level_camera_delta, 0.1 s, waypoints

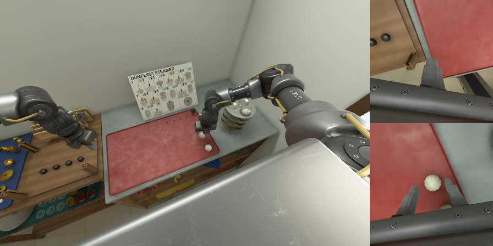R 109 685 427, -2 98 21, 99 0 12, 52. L -423 559 264, 0 100 0, 99 0 -14, 0. Base. Head -22 54. Camera 746, 0 81 58, 100 0 0

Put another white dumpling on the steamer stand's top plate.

R500499499500500500501 L500500499501501500501 B500500500 E496499
